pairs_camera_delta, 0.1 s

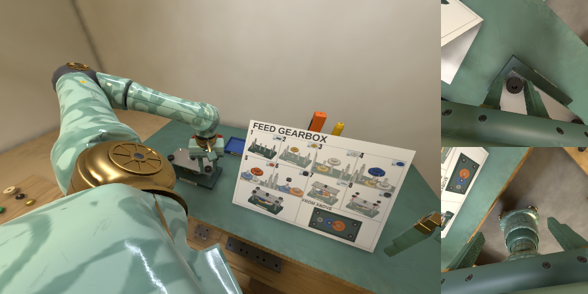R 294 188 203, 0 78 63, 47 55 -69, 110. L -45 78 586, 0 78 63, -100 1 -2, 35. Base. Head 62 39. Camera 523, 0 -78 -63

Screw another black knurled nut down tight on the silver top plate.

R: position x=+0 y=+0 z=+0 | L: position x=+0 y=+0 z=+0 rotation rx=-0.1 ry=-1.5 rz=-1.1 grip=-30 | base forward=+0 left=+0 turn_left=+0.0
